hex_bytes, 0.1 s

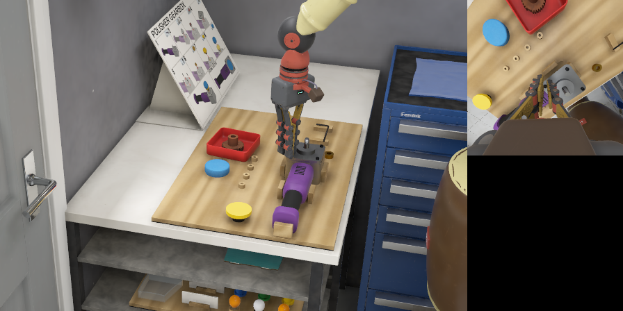R 151 849 1612, 0 100 0, 79 0 61, 7. Base. Camera 943, 1 48 88, 100 -2 0

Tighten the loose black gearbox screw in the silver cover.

8008008007FF800848FFF800800800
